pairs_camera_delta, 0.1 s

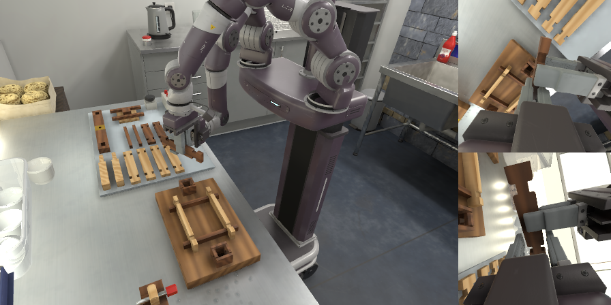R -165 -27 882, -56 46 -69, 4 -81 -58, 42. L -137 -14 859, -4 81 58, 56 -46 69, 11. Base. Camera 673, 4 -81 -58

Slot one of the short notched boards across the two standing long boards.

R: position x=+0 y=+0 z=+0 rotation rx=-0.1 ry=+0.0 rz=+0.0 | L: position x=+0 y=+0 z=+0 grip=-11 | base forward=+0 left=+0 turn_left=+0.0
